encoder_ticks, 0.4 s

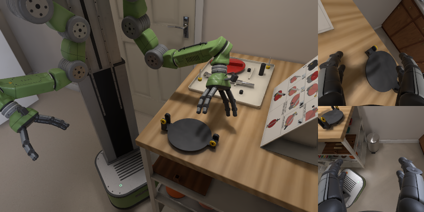R joints 71 -45 54 99 163 154 120, 304 -322 110, 56 43 -71, 56 -83 -6, 126, tips 18 -74 147, 18 74 147, -18 74 147, -18 -74 147. L joints 31 -9 32 90 80 -115 104, 532 270 110, 54 -45 -71, -20 -89 41, 126, tips 18 74 147, 18 -74 147, -18 -74 147, -18 74 147. Torso joints 804. Base. Camera 968 -202 671, -68 35 -64, 51 86 -7
2856,1531,2664,3172,3901,3798,3411,126,18,-74,147,18,74,147,-18,74,147,-18,-74,147,2399,1940,2414,3078,2959,738,3228,126,18,74,147,18,-74,147,-18,-74,147,-18,74,147,804,0,0,2048

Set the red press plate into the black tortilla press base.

2852,1535,2661,3173,3904,3793,3419,112,18,-62,147,18,63,147,-18,63,147,-18,-63,147,2412,1944,2439,3066,2943,683,3276,112,18,62,147,18,-62,147,-18,-62,147,-18,62,147,804,0,0,2048
